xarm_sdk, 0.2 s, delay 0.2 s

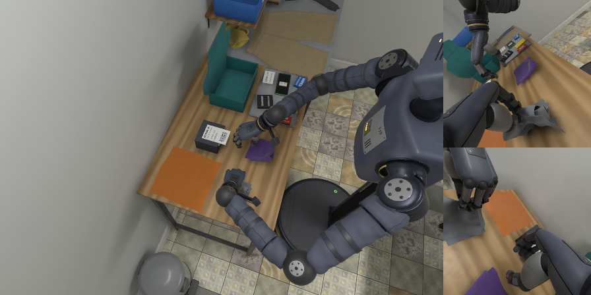R 514 -31 117, 0 0 -100, 94 34 0, 37, tips 15 21 124, 21 73 125, 4 73 125, -12 74 122, -28 76 109. L 508 148 98, -1 -8 -100, 7 99 -9, 0, tips 11 -40 124, 21 -51 125, 6 -53 127, -13 -48 122, -28 -49 109. Base. Camera 462 558 1217, 12 -44 -89, -97 -24 -1
right.set_servo_cartesian([513.7, -31.1, 117.5, 180.0, 0.1, 109.8])
right.set_gripper_position(332)
right.move_thumb(15.0, 20.8, 124.0)
right.move_index(20.9, 73.5, 124.9)
right.move_middle(4.0, 72.9, 125.2)
right.move_ring(-12.4, 73.7, 121.6)
right.move_little(-27.9, 75.8, 109.4)
left.set_servo_cartesian([507.8, 148.0, 97.6, -175.1, -0.1, 176.1])
left.set_gripper_position(0)
left.move_thumb(11.4, -40.4, 124.2)
left.move_index(20.6, -51.3, 124.9)
left.move_middle(5.5, -53.3, 126.5)
left.move_ring(-12.7, -47.6, 121.9)
left.move_little(-28.0, -49.1, 109.3)
base.move(0.0, 0.0, 0.0)

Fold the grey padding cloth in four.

right.set_servo_cartesian([513.6, -31.0, 117.5, 180.0, 0.1, 109.8])
right.set_gripper_position(330)
right.move_thumb(14.9, 20.9, 124.0)
right.move_index(20.4, 74.2, 124.7)
right.move_middle(3.9, 72.9, 125.3)
right.move_ring(-12.3, 74.1, 121.6)
right.move_little(-27.9, 75.9, 109.4)
left.set_servo_cartesian([510.1, 180.5, 76.0, -171.9, -0.1, 176.1])
left.move_thumb(18.5, -73.0, 108.1)
left.move_index(19.5, -35.8, 117.8)
left.move_middle(4.9, -41.6, 120.7)
left.move_ring(-12.6, -47.3, 121.7)
left.move_little(-27.8, -49.6, 109.3)
